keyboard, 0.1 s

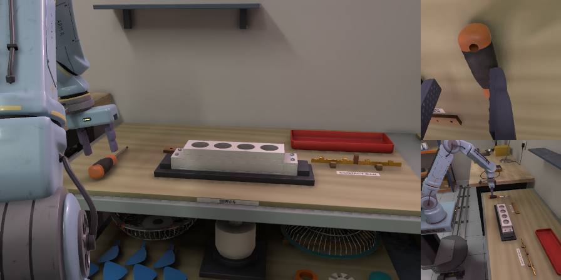R -264 295 824, 18 98 -3, -97 18 15, 50. Base. Camera 367, 0 32 95, 100 1 0

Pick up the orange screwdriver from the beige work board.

> a1 f2
